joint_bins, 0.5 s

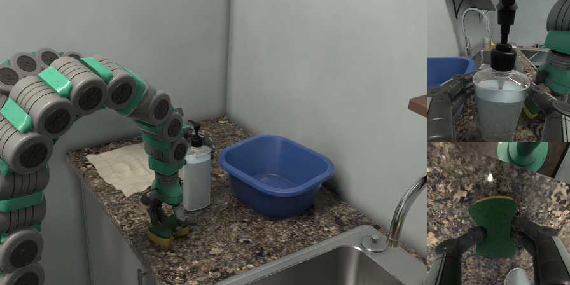R joints -11 4 6 29 -15 17 -86, 474 -158 934, 0 -1 -100, -24 97 -1, 25, tips 0 -23 145, 12 19 146, -12 19 146. L joints -30 11 33 20 28 24 -25, 618 -86 1070, -3 -98 -18, -100 3 -1, 74, tips 0 49 146, 12 -42 146, -12 -42 146. Camera -149 -1174 1817, 53 71 -47, 81 -59 3

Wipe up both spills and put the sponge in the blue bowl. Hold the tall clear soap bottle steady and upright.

138 124 130 125 127 135 116 21 128 128 128 128 128 128 128 128 128 128 128 128 128 128 128 128 119 128 128 128 128 128 128 128 128 128
